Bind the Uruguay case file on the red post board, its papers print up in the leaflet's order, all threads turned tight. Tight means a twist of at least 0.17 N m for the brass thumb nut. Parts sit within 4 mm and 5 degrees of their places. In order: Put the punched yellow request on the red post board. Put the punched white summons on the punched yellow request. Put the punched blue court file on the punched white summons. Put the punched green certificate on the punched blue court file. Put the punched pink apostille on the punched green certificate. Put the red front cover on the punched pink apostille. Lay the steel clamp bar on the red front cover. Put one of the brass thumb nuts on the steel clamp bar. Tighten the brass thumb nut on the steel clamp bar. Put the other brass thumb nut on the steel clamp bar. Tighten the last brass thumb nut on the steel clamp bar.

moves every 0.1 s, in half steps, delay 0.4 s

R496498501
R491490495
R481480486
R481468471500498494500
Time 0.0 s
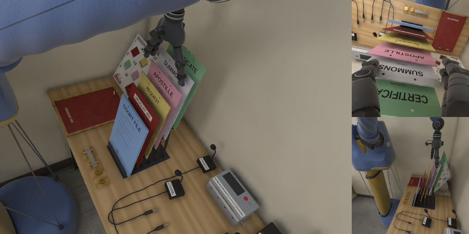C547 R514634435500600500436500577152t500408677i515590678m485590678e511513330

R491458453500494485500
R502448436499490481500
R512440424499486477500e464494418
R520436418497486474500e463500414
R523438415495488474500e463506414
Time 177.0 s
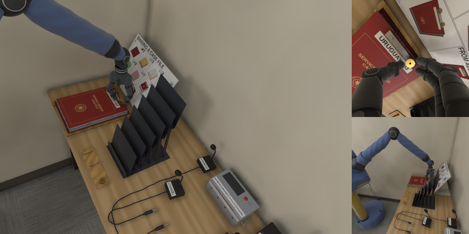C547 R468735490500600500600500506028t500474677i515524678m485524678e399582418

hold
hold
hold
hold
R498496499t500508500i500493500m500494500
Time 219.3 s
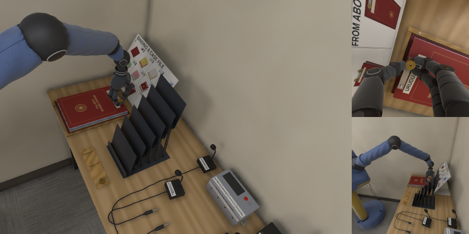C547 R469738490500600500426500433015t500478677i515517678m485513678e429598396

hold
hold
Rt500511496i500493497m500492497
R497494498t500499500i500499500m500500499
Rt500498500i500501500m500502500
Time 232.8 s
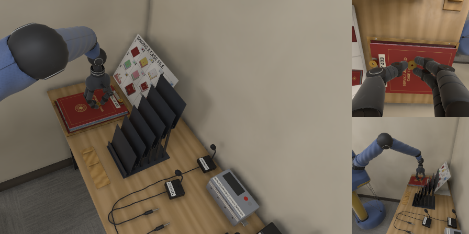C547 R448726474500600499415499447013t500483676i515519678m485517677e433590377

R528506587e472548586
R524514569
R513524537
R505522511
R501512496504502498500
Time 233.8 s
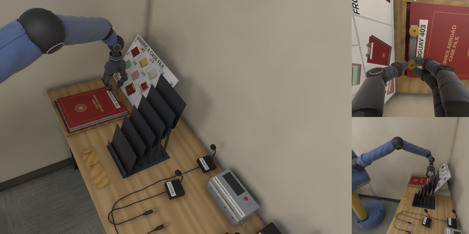C547 R459733508500600500415500448013t500483676i515519678m485517677e423601408

hold
hold
hold
R498496496
hold
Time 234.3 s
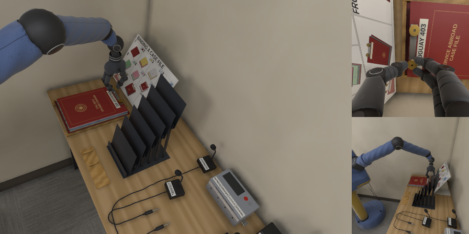C547 R459733508500600500415500448013t500483676i515519678m485517677e423601408

R498494496
hold
hold
R498498496
R498504496
R499510494500498500500
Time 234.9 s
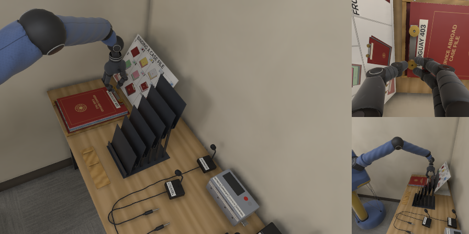C547 R459733508500600500415500448013t500483676i515519678m485517677e423601407

R498510496
R500508497
R498506499500500500500
R497506498
R497502498
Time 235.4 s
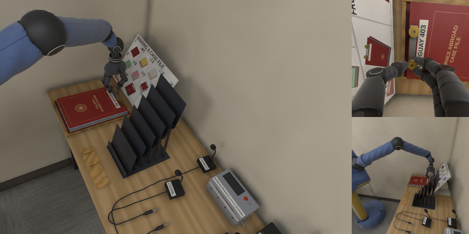C547 R459735507500600500415500447013t500483676i515519678m485517677e423602408

hold
hold
R498498496500456500500
R496498495500410500500i500490496
R495498496500390500500
R497498493502390501500
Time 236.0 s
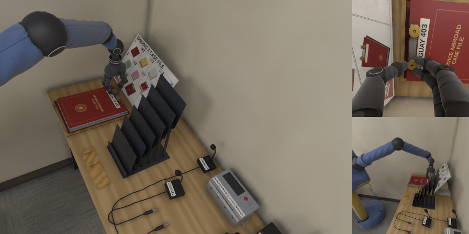C547 R459737508500600500415500447013t500483676i515518678m485517677e423603408

R499498492502390501500
R496498492502388501500
R497496493502390501500t500511496i500492498m500498500
R502496494503388500500t500512495i500490497m500502501
R502496494503388500500
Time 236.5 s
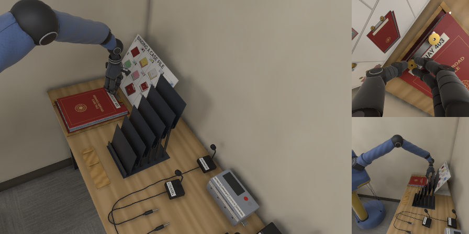C547 R458737508500600500480500402012t500482677i515517677m485515677e414595413

R500496493502390501500t500511496i500493498m500499500
R500496493502396501500
R502496494502400501500e475508528
R502496494500402500500e489512519
R500496493500404500500e501514508
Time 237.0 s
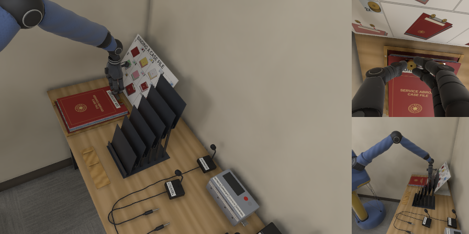C547 R457737507500600500572500431012t500481677i515518677m485514677e403588420

R502496494502422501500e505514506
R502496497502458501500
R501496498500506500500t500512495i500490496
R498496499498564499500
R500496500498602499500e546528477
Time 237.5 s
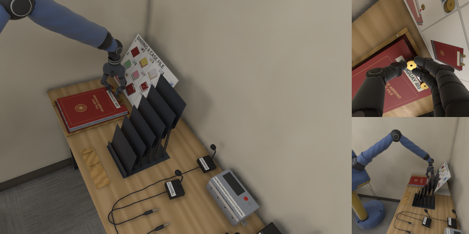C547 R458737507500600500599500513012t500481677i515519678m485514677e399587423

R501496498500614497500
R501496498500618497500
R502496501498618499500
R503496500498618499500
R501496498498618499500e547548482
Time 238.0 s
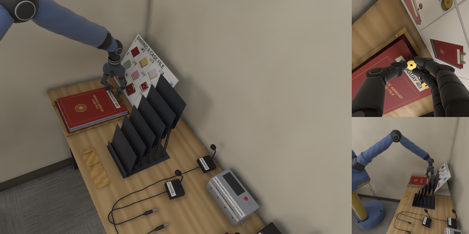C547 R458737507499600500596500472012t500482677i515518677m485515677e406589418

R502496497498618499500i500491497m500498499
R502496497498618499500
R501496496498616499500
R501496496498616499500
R502494494498616499500
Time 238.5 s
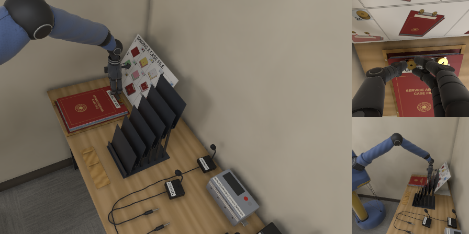C547 R458737508500600500521500402012t500482677i515518677m485515677e418597411

R500494493498614499500
R499496494498612499500
R497494493498608499500e522548501
R497494493497606500500
R499494494499608502500
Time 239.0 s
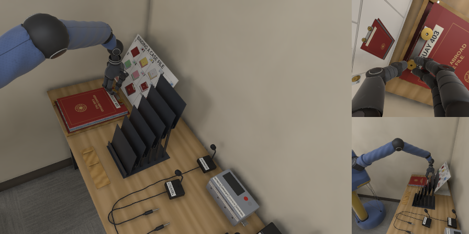C547 R459737508500600500424500435012t500482677i515518678m485515677e427606406

R496494495498608499500
R495494496498606499500
R495494496498604499500
R497494498500604500500e511540505
R496494499500602500500
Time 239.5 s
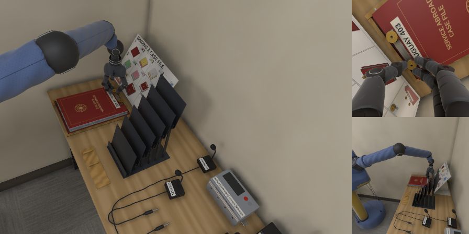C547 R459737507500600500404500528012t500482676i515518678m485516677e433615403

R496494499500602500500
R496494499500600500500
R497494500500600500500
R497494500500602500500
R497494500500602500500e502530511
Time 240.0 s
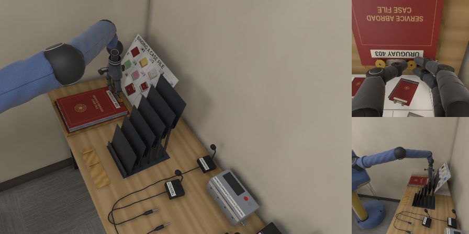C547 R458737506500600500468500595012t500482676i515518678m485516677e436623401

R499494502500600500500
R499494502500602500500
R499492502500578500500
R499494502500538500500
hold
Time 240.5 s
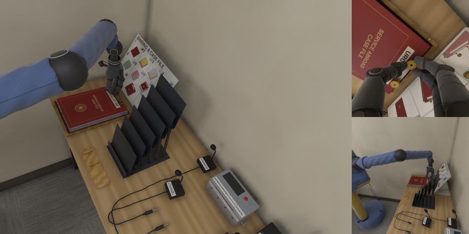C547 R458738506500600500549500587012t500482677i515518678m485515677e438627400

hold
Rt500509497i500494498m500499500
R500492500t500503499i500498499
Rt500499500i500501500m500501500
Rt500498500i500502500m500502500
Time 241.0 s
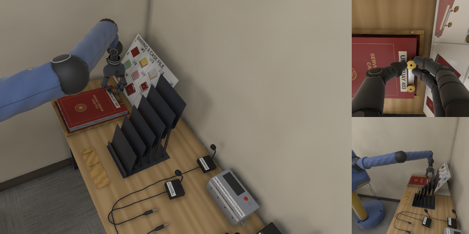C547 R458738506500600500588501548013t500481677i515517678m485515677e438629400

Rt500498499i500504500m500504500
Rt500497499i500505500m500505500
Rt500496499m500506500
Ri500503501m500505501
Ri500502500m500504501
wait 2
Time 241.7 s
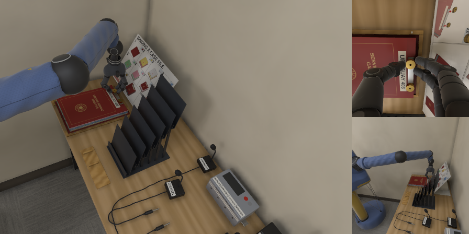C547 R458737507500600500587500549023t500476677i515522678m485520677e438629400

R497490498e492494511
R497482498500494500500m500501500e489484512
R497478498500460500500
R498480496500422500500
R501486496500402500500
R500492497501398498500
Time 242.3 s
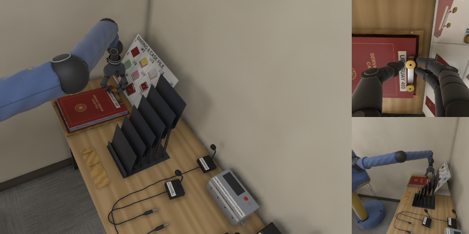C547 R458737507500600500587500549028t500474676i515524678m485524678e438628400

R500496497503400500500e491490513
R500496497502400501500
R500496497500398500500
R498496499500398500500
R497496498500396500500
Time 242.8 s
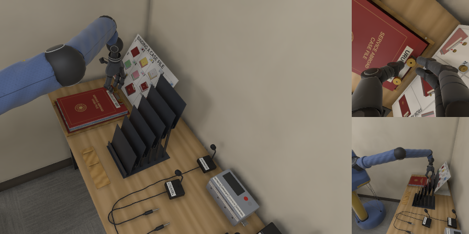C547 R458734507500600500530500596028t500474676i515524678m485525678e435620401

R500496497502394501500e485484514
R500496497502394501500
R500496497503396500500
R498494499501396498500
R497496498500394500500
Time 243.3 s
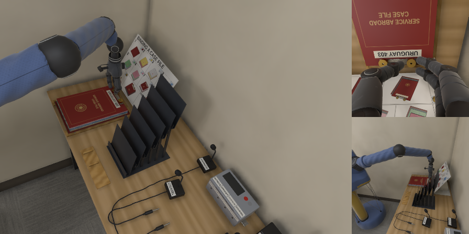C547 R458734507500600499447500585028t500474676i515524678m485525678e432615403

R497496500502392501500
R498496499502396501500e479486519
R500496497503406500500
R497496498503414500500e484492516
R497494498500410500500
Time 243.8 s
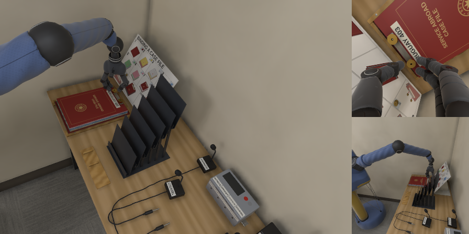C547 R459734507500600499400500493028t500474676i515524678m485525678e426605406

R497496498500396500500
R496496499502386501500
R497496498502384501500
R497494498502386501500e470484525
R495496496502386501500
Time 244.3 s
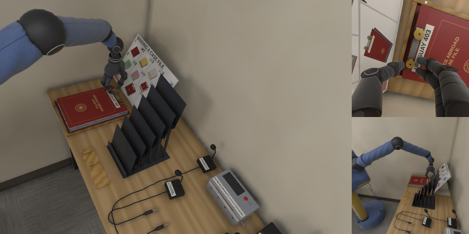C547 R459734507500600499434499425028t500474676i515524678m485525678e422600408

R498498496503384502500
R498496496502384501500
R498496496503384500500
R495498496502384501500
R499504494502390501500
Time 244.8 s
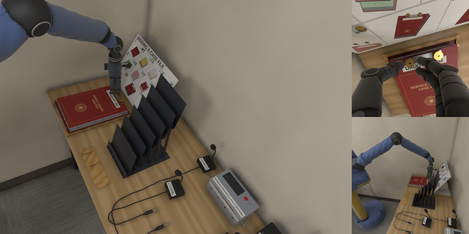C547 R458734507500600499534499406028t500474676i515524678m485525678e412592414

R500508497502398501500e484516526
R500510497502414501500e502522514
R498510496502452501500e514522505
R498506496e516522502
R497502498
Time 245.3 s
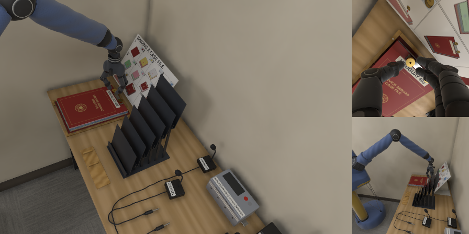C547 R458735507501600499600499494029t500474676i515524678m485525678e399586422

R497498498500500500500
hold
hold
R499494502t500501500i500499500m500498500
R496492505t500509500i500491500m500490500
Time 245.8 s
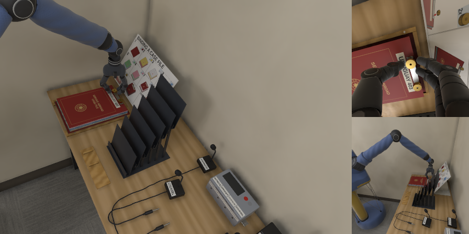C547 R458737507500600500597500524029t500474676i515524678m485525678e400588422

Rt500502500i500499500m500499500
R497494500500508500500t500507498i500495498m500495498
R498496499500548500500t500511496i500492497m500492497
R497496500500590500500t500515494i500488496m500488496
R500496500500612497500
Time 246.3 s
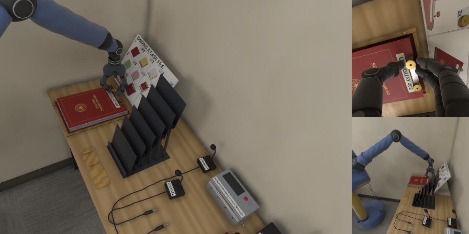C547 R458737508500600500597500524020t500478676i515520678m485520678e400588422

R500494500500616497500t500513495
R499494502498618499500i500492498
R500494500498616499500m500493498e549546483
R500494500498616499500
R500494500500616497500
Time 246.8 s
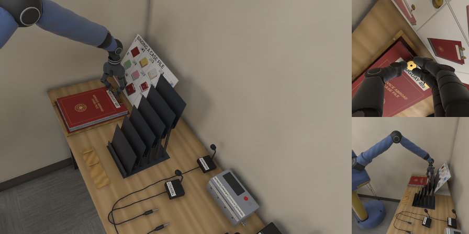C547 R457737508500600500592500460011t500481675i515516676m485515676e408591417

R500494500498616499500
R498494499498616499500i500490497m500491497
R500494497498612499500
R500494497498610499500
R497494498500610500500
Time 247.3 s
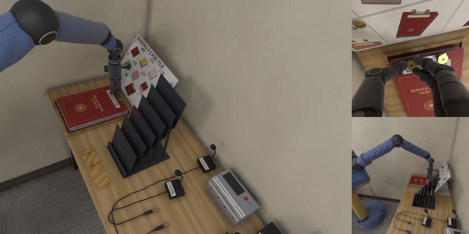C547 R458737508500600500507500400011t500482675i515516677m485516677e420600410

R497494498500610500500
R497494498498608499500e521548498
R496494499498608499500
R496494499498606499500
R496494499500604500500
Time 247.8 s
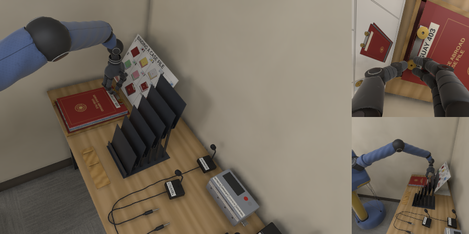C547 R458737508500600500418500443011t500482675i515516677m485515677e428609406

R496494499500604500500
R496492499500604500500
R494494501500604500500e508536506
R496492502500604500500
R496492502500602500500
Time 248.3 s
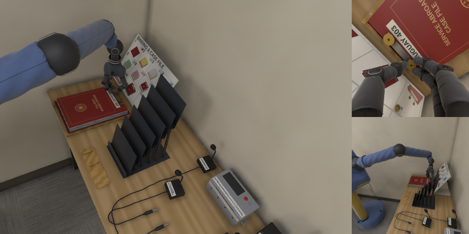C547 R459737507500600500407500538011t500482675i515516677m485514677e433617403

R496492502500600500500
R495492504500600500500e503530510
R495492504500600500500i500491496m500494498e503532510
R495492504500600500500e500526510
R495492504501602498500e500522510
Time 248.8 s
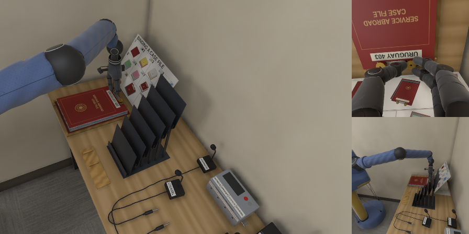C547 R458737507500600500478500597011t500481676i515515677m485514677e436624402

R496492505501600498500e499522512
R496492505500594500500e499522509
R498492503500560500500
hold
R498494503
